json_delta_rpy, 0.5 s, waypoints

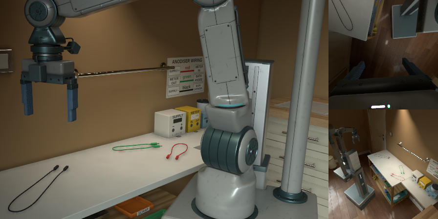R 236 -383 1140, 0 0 -100, 0 100 0, 110. Base. Camera 893 148 1341, -91 -35 -22, -36 93 3

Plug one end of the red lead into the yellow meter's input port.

{"arm": {"position": {"x": -1.9, "y": -0.2, "z": 0.4}, "rotation": {"roll": 0.0, "pitch": -0.1, "yaw": 0.0}}, "base": {"forward": -66.1, "left": 2.2, "turn_left": -3.2}}
